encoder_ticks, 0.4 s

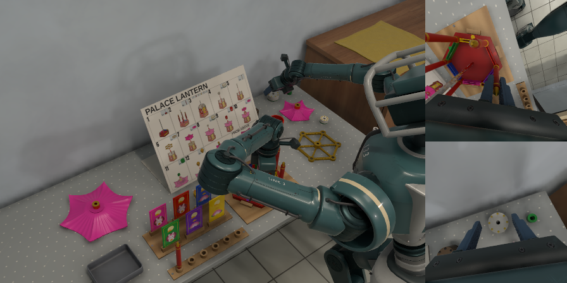R joints 81 33 -99 52 -113 47 -133, 715 -338 42, 57 -15 -81, -26 -97 -1, 66. L joints 110 36 -113 119 99 -73 123, 378 120 118, 0 0 -100, -71 70 0, 13. Torso joints 323. Base. Camera -202 918 1175, 52 -52 -68, -69 -72 2
2972,2425,926,2635,757,2582,537,66,3294,2461,760,3398,3174,1221,3447,13,323,0,0,2048

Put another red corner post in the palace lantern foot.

2971,2425,926,2635,757,2582,536,66,3283,2460,754,3399,3159,1230,3452,0,323,0,0,2048
